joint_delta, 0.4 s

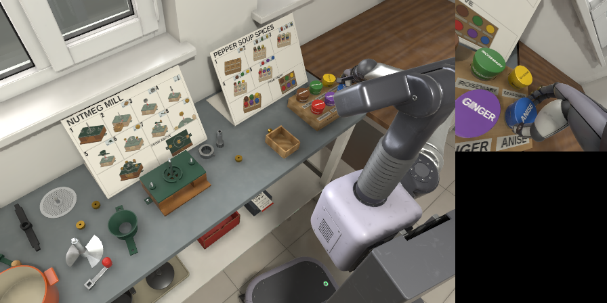R joints 105 62 51 71 78 38 -134, 591 -436 87, 1 0 -100, 91 -42 1, 44, tips 12 12 104, 20 68 105, 4 68 105, -8 36 47. Torso joints 694. Base. Camera -162 418 1019, 55 -25 -79, -41 -91 0

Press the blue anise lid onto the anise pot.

R474488496482507479502485t503539486i498478495m500481494r500501500 B500500500
